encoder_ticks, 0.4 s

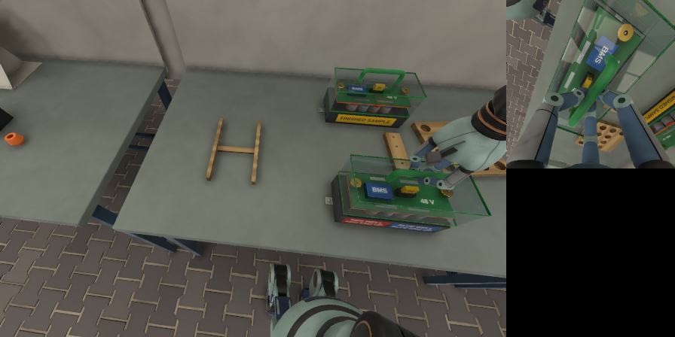R joints 23 -11 117 4 65 -24, 296 -121 1034, -2 -1 -100, 100 1 -2, 0, tips 0 -10 146, 5 3 146, -6 3 146. Torso joints 184. Base. Camera 45 218 1417, 50 6 -86, 12 -99 0
2306,1926,3378,2089,2788,1770,0,0,-10,146,5,3,146,-6,3,146,184,0,0,2048

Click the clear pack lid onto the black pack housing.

2306,1929,3390,2089,2772,1769,1,0,3,139,-10,-6,135,9,-5,136,184,0,0,2048
